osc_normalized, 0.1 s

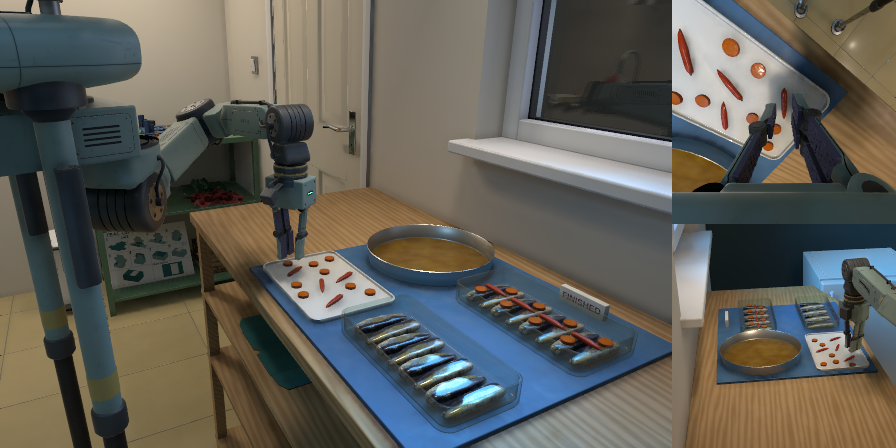R 485 -138 67, 0 0 -100, -33 94 0, 20. Base. Camera -75 -880 451, 63 70 -34, 74 -67 0

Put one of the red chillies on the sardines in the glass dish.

[0.000, 0.001, -0.019, 0.000, 0.000, 0.000, 0.67, 0.000, 0.000, 0.000]
